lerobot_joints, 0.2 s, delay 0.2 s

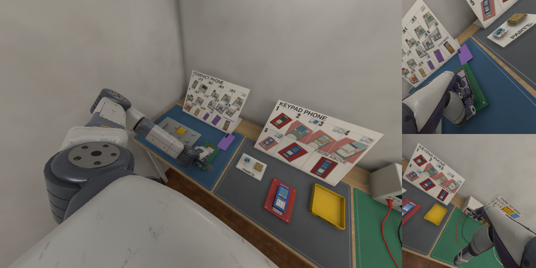R joints -8 76 44 125 -99 94 -155, 405 -425 1266, 0 0 -100, 100 0 0, 96, tips 15 -12 123, 21 106 124, 4 106 125, -13 107 122, -28 104 102. L joints 59 64 -113 123 2 -59 102, 398 263 869, 0 0 -100, -100 -7 0, 1, tips 17 -34 106, 19 -56 108, 7 -45 64, -10 -41 57, -22 -41 52. Torso joints 833. Head 39 50. Camera 110 48 1540, 50 40 -77, 62 -78 0
{"right_j1.pos": -8.1, "right_j2.pos": 76.5, "right_j3.pos": 44.2, "right_j4.pos": 125.1, "right_j5.pos": -98.7, "right_j6.pos": 94.1, "right_j7.pos": -154.7, "right_grip.pos": 100, "right_thumb_x.pos": 14.9, "right_thumb_y.pos": -12.0, "right_thumb_z.pos": 123.1, "right_index_x.pos": 21.1, "right_index_y.pos": 105.6, "right_index_z.pos": 124.2, "right_middle_x.pos": 3.9, "right_middle_y.pos": 106.3, "right_middle_z.pos": 125.3, "right_ring_x.pos": -12.6, "right_ring_y.pos": 106.7, "right_ring_z.pos": 121.6, "right_little_x.pos": -28.1, "right_little_y.pos": 104.4, "right_little_z.pos": 102.2, "left_j1.pos": 59.3, "left_j2.pos": 64.2, "left_j3.pos": -113.0, "left_j4.pos": 122.5, "left_j5.pos": 2.2, "left_j6.pos": -58.6, "left_j7.pos": 101.7, "left_grip.pos": 1, "left_thumb_x.pos": 17.4, "left_thumb_y.pos": -34.4, "left_thumb_z.pos": 106.1, "left_index_x.pos": 19.0, "left_index_y.pos": -56.0, "left_index_z.pos": 107.8, "left_middle_x.pos": 6.6, "left_middle_y.pos": -44.5, "left_middle_z.pos": 64.3, "left_ring_x.pos": -10.3, "left_ring_y.pos": -41.4, "left_ring_z.pos": 57.5, "left_little_x.pos": -21.8, "left_little_y.pos": -41.3, "left_little_z.pos": 52.2, "t1.pos": 833.2, "pan.pos": 38.5, "tilt.pos": 50.0}

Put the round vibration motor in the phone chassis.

{"right_j1.pos": -8.1, "right_j2.pos": 76.5, "right_j3.pos": 44.2, "right_j4.pos": 125.1, "right_j5.pos": -98.7, "right_j6.pos": 94.1, "right_j7.pos": -154.7, "right_grip.pos": 100, "right_thumb_x.pos": 14.9, "right_thumb_y.pos": -12.0, "right_thumb_z.pos": 123.1, "right_index_x.pos": 21.1, "right_index_y.pos": 105.6, "right_index_z.pos": 124.3, "right_middle_x.pos": 3.9, "right_middle_y.pos": 106.3, "right_middle_z.pos": 125.3, "right_ring_x.pos": -12.6, "right_ring_y.pos": 106.7, "right_ring_z.pos": 121.6, "right_little_x.pos": -28.1, "right_little_y.pos": 104.3, "right_little_z.pos": 102.2, "left_j1.pos": 59.0, "left_j2.pos": 63.8, "left_j3.pos": -112.9, "left_j4.pos": 121.9, "left_j5.pos": 2.1, "left_j6.pos": -58.4, "left_j7.pos": 101.8, "left_grip.pos": 0, "left_thumb_x.pos": 17.5, "left_thumb_y.pos": -38.3, "left_thumb_z.pos": 104.1, "left_index_x.pos": 18.8, "left_index_y.pos": -51.7, "left_index_z.pos": 105.6, "left_middle_x.pos": 6.6, "left_middle_y.pos": -44.3, "left_middle_z.pos": 64.8, "left_ring_x.pos": -10.5, "left_ring_y.pos": -41.5, "left_ring_z.pos": 57.3, "left_little_x.pos": -21.5, "left_little_y.pos": -41.3, "left_little_z.pos": 52.1, "t1.pos": 833.2, "pan.pos": 38.5, "tilt.pos": 50.0}
